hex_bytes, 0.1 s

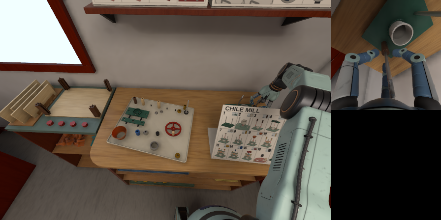R 573 604 543, -1 99 13, -25 -13 96, 36, tips 0 -26 146, 22 13 146, -22 13 146. Base. Camera 701, 0 77 63, 100 0 0

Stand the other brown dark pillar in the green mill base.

7FC81C72E800800800C01800800800800800800800800800800800800
